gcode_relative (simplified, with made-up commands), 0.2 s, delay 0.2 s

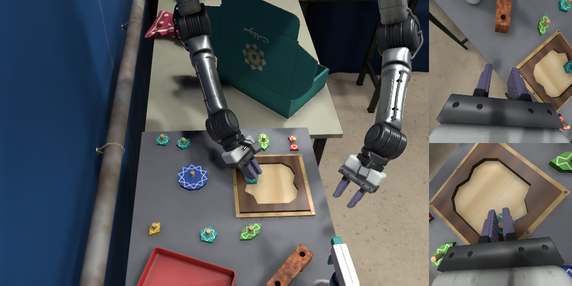R 333 -14 41, 43 52 -74, 77 -64 0, 12. L 484 201 123, 42 -48 -77, -75 -66 0, 32. Base. Camera 1063 -152 997, -66 2 -75, 3 100 0

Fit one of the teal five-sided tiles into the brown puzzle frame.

T1 G91 G1 X0.0 Y0.0 Z0.0 A0.0 B0.0 C0.0 S26.5
